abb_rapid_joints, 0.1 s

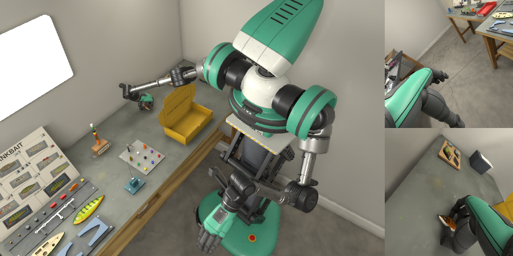R joints 3 53 12 38 30 -97 137, 121 -711 -4, -1 0 -100, -100 6 1, 10, tips 18 28 106, 18 64 108, 6 43 69, -10 40 61, -21 40 55. L joints 29 20 -13 116 18 -102 21, 498 195 281, 0 0 -100, -100 0 0, 96, tips 15 12 123, 21 -106 124, 4 -106 125, -13 -107 122, -28 -104 102. Torso joints 385. Base. Camera 811 474 1230, -45 -51 -73, -72 69 -4
T_ROB_R: MoveAbsJ [2.8,53.1,12.2,37.9,29.7,-96.8,137.3], vmax, fine, tool0;
T_ROB_R: g_MoveTo 10.2;
T_ROB_R: Set_thumb [17.6,28.3,106.4];
T_ROB_R: Set_index [18.0,63.6,107.9];
T_ROB_R: Set_middle [6.3,43.5,68.5];
T_ROB_R: Set_ring [-9.6,39.9,60.7];
T_ROB_R: Set_little [-20.9,39.6,55.0];
T_ROB_L: MoveAbsJ [28.9,20.3,-13.1,116.1,17.7,-101.6,20.6], vmax, fine, tool0;
T_ROB_L: g_MoveTo 96.0;
T_ROB_L: Set_thumb [15.0,12.0,123.1];
T_ROB_L: Set_index [21.1,-105.7,124.2];
T_ROB_L: Set_middle [4.0,-106.2,125.3];
T_ROB_L: Set_ring [-12.6,-106.9,121.5];
T_ROB_L: Set_little [-28.1,-104.4,102.2];
Set_torso [385.5];
Set_base [0.0,0.0,0.0];

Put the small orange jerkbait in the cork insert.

T_ROB_R: MoveAbsJ [-1.1,53.4,14.0,41.5,30.8,-97.3,136.5], vmax, fine, tool0;
T_ROB_R: g_MoveTo 0.0;
T_ROB_R: Set_thumb [18.0,30.2,104.7];
T_ROB_R: Set_index [18.8,58.3,106.3];
T_ROB_R: Set_middle [6.3,43.5,66.0];
T_ROB_R: Set_ring [-9.6,40.4,58.1];
T_ROB_R: Set_little [-20.8,40.1,53.2];
T_ROB_L: MoveAbsJ [28.9,20.3,-13.2,116.2,17.7,-101.7,20.6], vmax, fine, tool0;
Set_base [0.1,0.0,0.0];
